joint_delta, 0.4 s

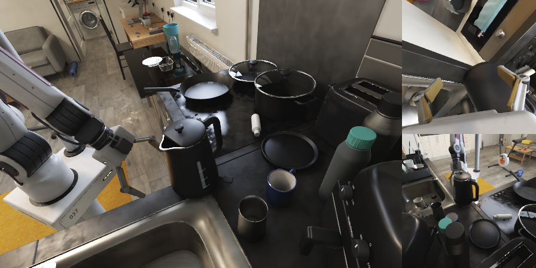R joints -10 0 141 42 14 -28, 415 114 62, 44 24 -87, -5 97 24, 144. Camera 765 -194 564, -36 67 -65, 92 38 -12

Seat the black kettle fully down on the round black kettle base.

R337494527728279444500
